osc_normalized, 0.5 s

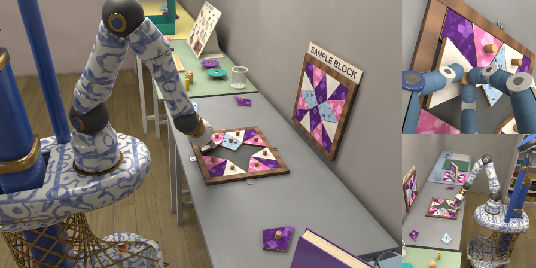R 441 37 54, 43 57 -70, 90 -23 37, 9, tips 0 -15 146, 7 4 143, -13 7 147. Base. Camera 166 -861 685, 23 81 -55, 97 -26 2

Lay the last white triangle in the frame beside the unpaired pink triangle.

[0.002, -0.007, -0.080, -0.048, -0.045, 0.000, 1.00, 0.000, 0.000, 0.000, 0.000, 0.000, 0.000, 0.000, 0.000, 0.000, 0.000, 0.000, 0.000]
